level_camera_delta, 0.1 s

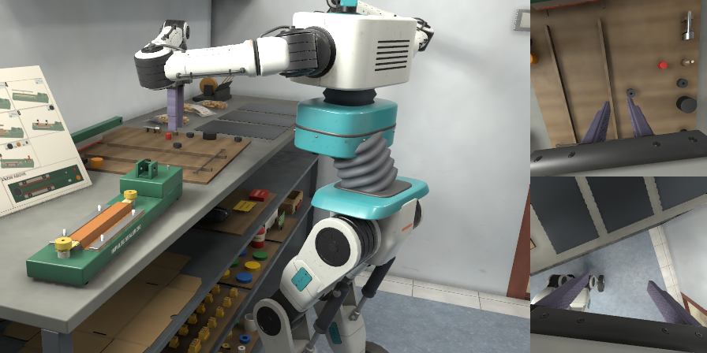R 236 230 1912, 0 100 0, 73 0 69, 128. L -238 342 1521, 0 100 -1, 19 1 98, 37. Base. Camera 428, 2 30 95, 100 -5 0

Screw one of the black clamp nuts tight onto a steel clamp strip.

R500500500500500500500 L500519529501487500500 B500500500
